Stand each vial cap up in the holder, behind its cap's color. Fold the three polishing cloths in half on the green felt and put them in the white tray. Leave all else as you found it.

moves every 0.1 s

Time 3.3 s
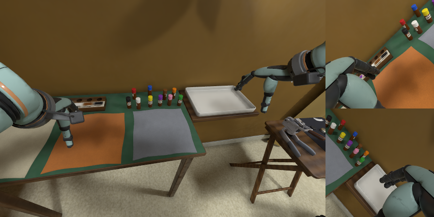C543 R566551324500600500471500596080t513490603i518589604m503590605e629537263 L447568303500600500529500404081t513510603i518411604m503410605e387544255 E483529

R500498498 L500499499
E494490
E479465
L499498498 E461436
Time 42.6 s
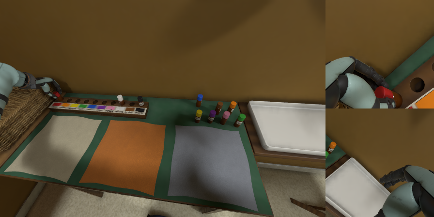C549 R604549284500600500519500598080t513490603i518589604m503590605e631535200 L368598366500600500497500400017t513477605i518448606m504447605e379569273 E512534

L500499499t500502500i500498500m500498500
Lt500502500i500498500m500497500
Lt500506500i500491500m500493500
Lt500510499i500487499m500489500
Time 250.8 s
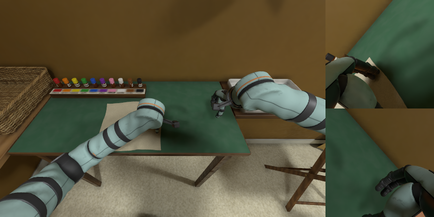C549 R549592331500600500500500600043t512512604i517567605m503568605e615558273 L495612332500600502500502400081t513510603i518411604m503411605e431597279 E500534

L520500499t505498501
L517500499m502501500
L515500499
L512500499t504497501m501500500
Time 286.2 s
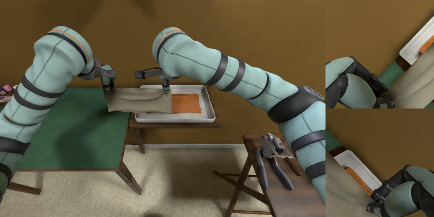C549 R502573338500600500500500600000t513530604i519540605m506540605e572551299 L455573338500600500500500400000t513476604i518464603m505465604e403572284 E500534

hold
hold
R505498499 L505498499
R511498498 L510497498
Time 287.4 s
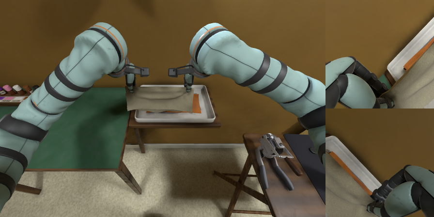C549 R522571338500600500500500600000t513530604i519540605m506540605e590552293 L475571338500600500500500400000t513476604i518464603m505465604e415565292 E500534

R526496498 L525496498
R526498499 L525498498
R523504500e515512490 L523505499
R519512501 L518512501
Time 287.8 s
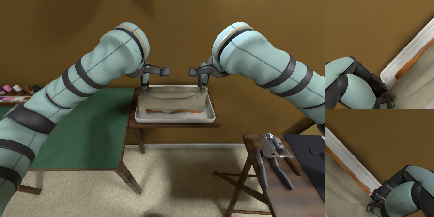C549 R533571338500600500500500600000t513530604i519540605m506540605e598554288 L486572338500600500500500400000t513476604i518464603m504465604e422562296 E500534

R511518504 L510518504
R503521506 L503521506
R499520510 L499520510
R499517515 L498517515
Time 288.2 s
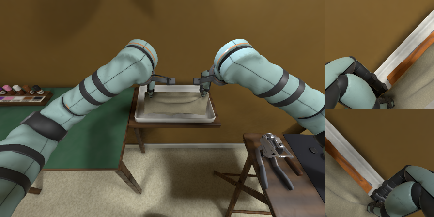C549 R536580342500600500500500600000t513530604i519540605m506540605e599561286 L488580342500600500500500400000t513476604i518464603m504465604e425569294 E500534

R499514519 L499514519
R500512521 L499511521e511512497
R500512521 L499511521e512510497
R499512520 L499512520
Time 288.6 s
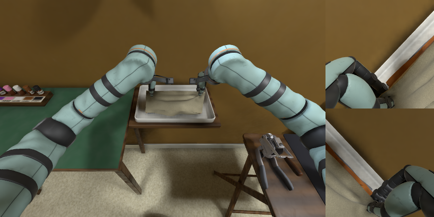C549 R536587351500600499500501600000t513530604i519540605m506540605e595566287 L488587351500600499500499400000t513476604i518464603m504465604e429573293 E500534

R499513519 L499513519
R499515519 L499514518
R500516518 L500516517
R500516516 L500517516
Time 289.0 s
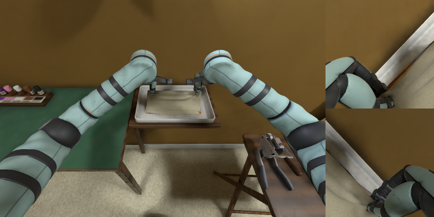C549 R536595360500600499500501600000t513530604i519540605m506540605e590569288 L488595360500600499500499400000t513476604i518464603m504465604e432574293 E500534

R499517514 L499516515
R500516513 L499516513
R499514510 L499514510
R499512507 L499511507
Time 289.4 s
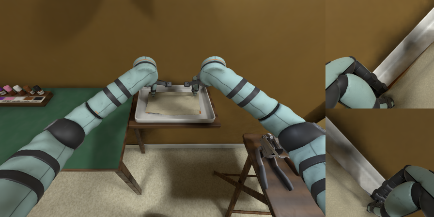C549 R536602366500600500500500600000t513530604i519540605m506540605e587572289 L488603366500600499500499400000t513476604i518464603m504465604e434575293 E500534

R500508505 L499508505
R500504503 L500505502
R500501500 L500501500
R500499499
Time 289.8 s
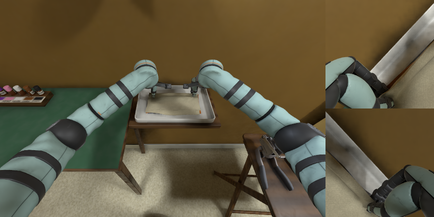C549 R536606368500600500500500600000t513530604i519540605m506540605e586573289 L488606368500600500500500400000t513476604i518464603m504465604e435575293 E500534

hold
L499498499
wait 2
Rt502518493i497489495m498494497 Lt501486496i499506497m500501499
Rt500505498i499503500m498505500 Lt500495499i500492502m499489502
Rt500490500i500519502m498519501 Lt500506500i501477503m499478503
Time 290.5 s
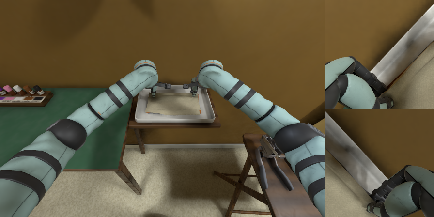C549 R536606368500600500500500600000t513530604i520540605m505541605e585573289 L488606368500600500500500400000t513475604i516462604m505463604e435575293 E500534

Rt499484500i498522500m499520500 Lt500511501i502475502m499472503
Rt500482501i499519500m499516500 Li501479500m499480500
Rt500490500i498511499m499511499
Ri499505500m499506500
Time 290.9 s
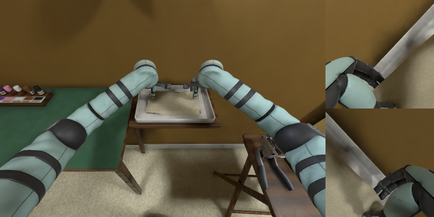C549 R536606368500600500500500600034t513515605i518562605m504561605e585573289 L488606368500600500500500400035t513485605i518437605m503437606e435575293 E500534

Rm500503500
hold
hold
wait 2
R500493498t500495500i500505500m500505500 L500493498t500505500i500495500m500495500
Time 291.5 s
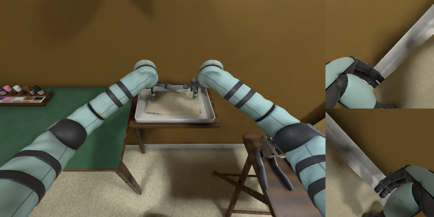C549 R536605368500600500500500600037t513514604i518564606m504564605e585573289 L488605368500600500500500400038t513486605i518436605m503436605e435575293 E500534

R500487498t500489500i500511500m500511500 L500486498t500510500i500489500m500490500
R499480499t500485500i500515500m500516500 L499479498t500515500i500485500m500485500
R499475497t500487500i500512500 L499474497t500513500i500488500m500488500
R499472492 L498472492
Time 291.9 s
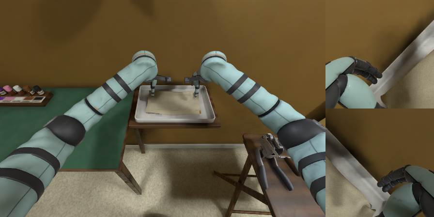C549 R536597367500600500500500600067t513500605i518579606m504580605e586570290 L488596367500600500500500400067t513500605i518421605m503421606e435572294 E500534

R498473487t500497500 L496473486
R497477480 L494478479
R497484474 L492485473e486502498
R497489471 L491490470
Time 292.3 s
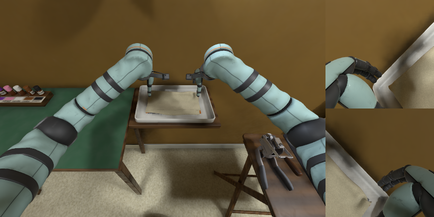C549 R535589358500600501500499600070t513498605i518581606m504581605e590567289 L485588358500600501500501400071t513503605i518420605m503420606e430572294 E500534

R497491469 L491492470499499501500
R497492469 L491493470
R497493469499499500500 L491493469
R497493469 L491493469
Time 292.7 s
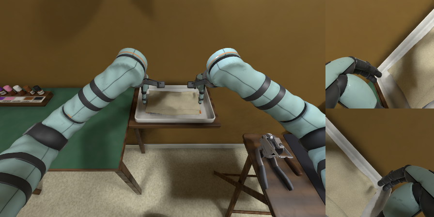C549 R534586345500600501499499600070t513498605i518581606m504581605e595566287 L481586345500600501501501400071t513503605i518420605m503419606e423575291 E500534

R497493469 L491492469
R496493469 L491493469
R497493470 L492493470
R497493473 L493493473
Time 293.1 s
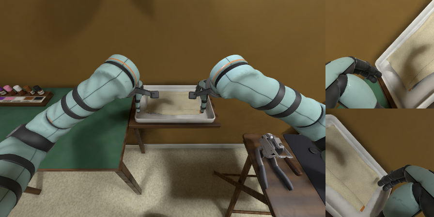C549 R533583333500600501499499600070t513498605i518581606m504581605e600563285 L478583332500600501501501400071t513503605i518420605m503419606e416574289 E500534

R497494477 L494494476e484487499
R498496483 L495496483e486486500
R499497489 L497497489e490489500
R499497494 L499498494e496494500
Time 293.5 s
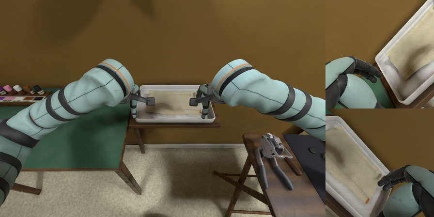C549 R533582326500600501499499600070t513498605i518581606m504581605e602560285 L476582326500600500501500400071t513503605i518420605m503419606e410568289 E500534

hold
hold
hold
hold
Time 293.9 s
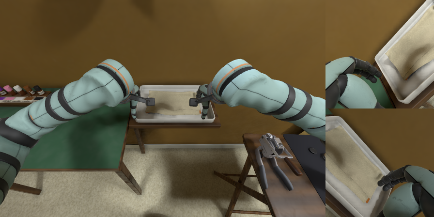C549 R532582326500600500499500600070t513498605i518581606m504581605e602560285 L476582326499600500501500400071t513503605i518420605m503419606e409567289 E500534

hold
hold
hold
hold
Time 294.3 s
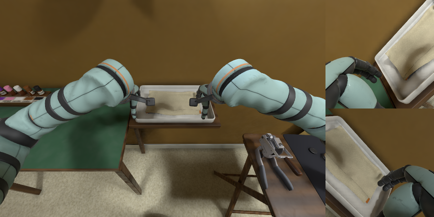C549 R532582326500600500499500600070t513498605i518581606m504581605e602560285 L476582326499600500501500400071t513503605i518420605m503419606e409567289 E500534

done
